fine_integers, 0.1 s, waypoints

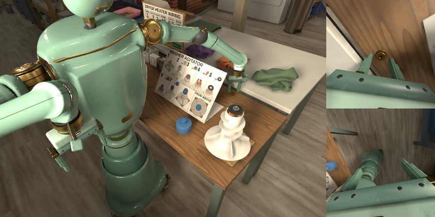R 309 -242 369, 0 0 -100, 0 -100 0, 110. L 289 703 39, 1 -1 -100, -70 -71 0, 46. Base. Camera 723 -303 850, -54 49 -68, 70 71 -5
30943,-24210,36878,31414,20,-42,11000,28924,70250,3866,29020,-11927,151,4553,0,0,0

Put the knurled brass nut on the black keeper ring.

30959,-24244,36868,31418,-3,-9,11000,28847,70280,1610,29012,-11990,153,4553,-28,35,-11
